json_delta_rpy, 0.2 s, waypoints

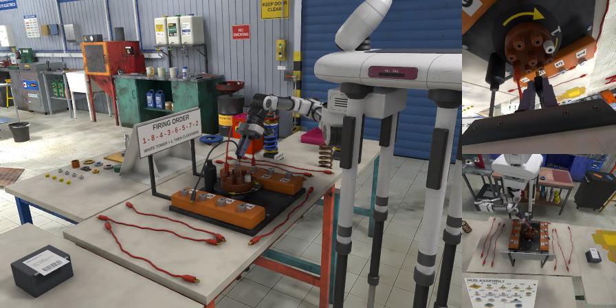R 534 235 202, 3 58 -82, -99 15 6, 16. Base. Camera -422 1271 662, 66 -68 -31, -72 -69 -4

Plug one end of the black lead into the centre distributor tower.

{"arm": {"position": {"x": 4.1, "y": 4.3, "z": -6.8}, "rotation": {"roll": 2.0, "pitch": -2.8, "yaw": 1.5}, "grip": 0.00}}
